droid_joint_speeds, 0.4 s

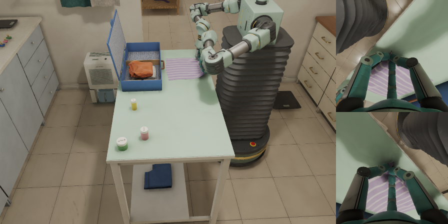R joints 71 34 -91 132 106 -112 29, 338 -119 855, 0 0 -100, -26 97 0, 9, tips 0 -15 146, -2 0 145, -17 10 145. L joints 74 33 -89 133 113 -115 32, 337 112 888, 0 0 -100, 26 96 0, 4, tips 0 3 146, 11 -8 146, -12 -7 143. Torso joints 378. Base. Camera 650 1597 1855, -3 -75 -66, -100 5 -1

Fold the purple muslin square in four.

[0.04, 0.00, 0.00, 0.02, 0.05, 0.00, 0.02, 0.95, 0.000, 0.000, 0.000, -0.001, -0.002, -0.001, 0.000, 0.000, 0.000, 0.00, 0.00, 0.00, 0.00, 0.00, 0.00, 0.00, 1.00, 0.000, 0.000, 0.000, 0.000, 0.000, 0.000, 0.000, 0.000, 0.000, 0.000, 0.000, 0.000, 0.000]
